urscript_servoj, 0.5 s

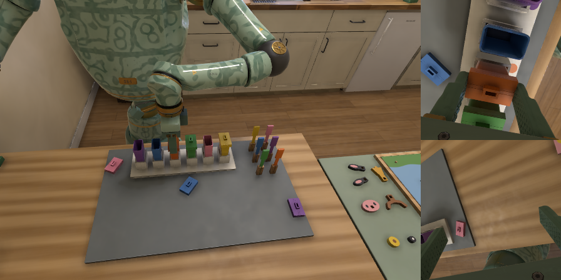R joints 26 38 0 122 118 -138 90, 427 -278 245, 30 37 -88, 0 -92 -39, 110. L joints 61 43 -78 119 100 -111 26, 362 167 111, 0 -1 -100, -99 -12 0, 52. Torso joints 424. Base. Camera 850 251 626, -69 4 -72, 1 100 4
servoj([0.4466, 0.6642, 0.0015, 2.1274, 2.0630, -2.4140, 1.5717]) # right
rq_move(0) # right
servoj([1.0609, 0.7588, -1.3673, 2.0798, 1.7466, -1.9344, 0.4472]) # left
rq_move(134) # left
set_torso([0.424])
set_base([0.000, 0.000, 0.0000])

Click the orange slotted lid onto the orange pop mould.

servoj([0.4460, 0.6633, 0.0016, 2.1271, 2.0620, -2.4143, 1.5709]) # right
servoj([1.0585, 0.7583, -1.3686, 2.0821, 1.7426, -1.9336, 0.4497]) # left
rq_move(103) # left
set_base([0.000, 0.000, 0.0003])
